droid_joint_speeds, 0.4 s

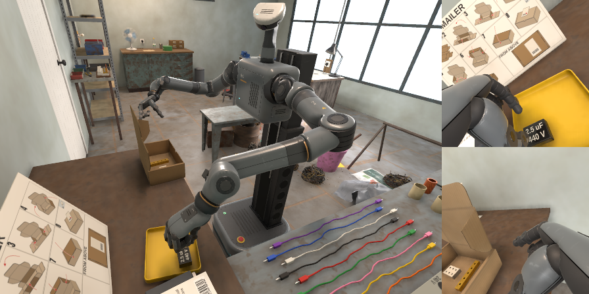R joints 6 55 0 110 94 -58 24, 553 -250 150, -11 76 -64, 99 13 -1, 69, tips 16 -13 122, 29 101 125, 6 43 75, -13 40 67. L joints 20 85 -35 96 68 -40 28, 595 492 83, 1 -1 -100, -100 -5 -1, 16, tips 17 -24 124, 25 -69 125, 6 -43 75, -13 -40 67. Torso joints 652. Base. Camera 687 891 614, -38 -78 -49, -91 41 4

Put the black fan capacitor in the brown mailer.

[0.00, 0.00, 0.00, 0.00, 0.00, 0.00, 0.00, 0.28, 0.000, 0.000, 0.000, 0.000, 0.000, 0.000, 0.000, 0.000, 0.000, 0.000, 0.000, 0.000, -0.03, -0.13, -0.06, -0.09, -0.13, 0.07, 0.03, 0.71, 0.000, 0.018, 0.000, 0.002, -0.019, -0.001, 0.000, 0.000, 0.000, 0.000, 0.000, 0.000, 0.000, 0.000, 0.000, 0.000]
